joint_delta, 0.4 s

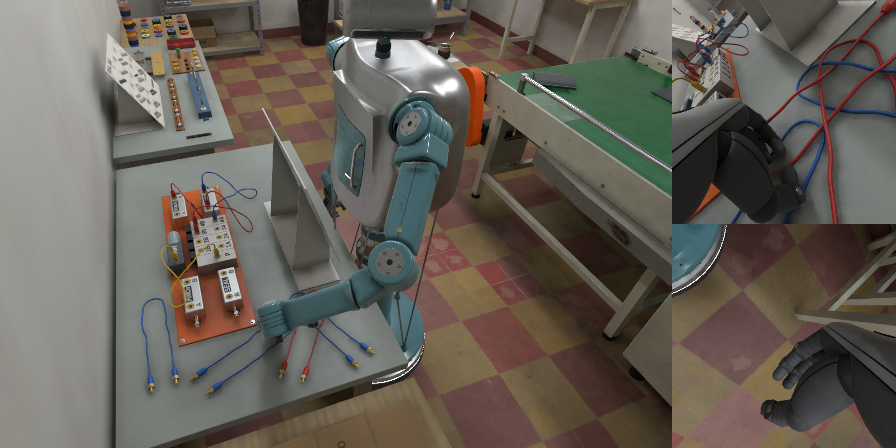R joints -14 15 -1 34 0 -22 1, -22 -415 523, -68 -22 -70, 73 -11 -67, 25, tips 15 27 124, 21 67 125, 4 67 126. L joints 42 46 -61 66 -76 62 88, 428 292 802, 0 0 -100, 0 100 0, 6, tips 18 -32 106, 18 -63 107, 6 -44 75. Torso joints 389. Base. Camera 533 984 1795, -27 -70 -67, -94 34 2

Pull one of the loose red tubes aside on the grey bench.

R500500500500500500500501t500500500i500500500m500500499 L498493499487500497491500t500500499i500500500m500500500
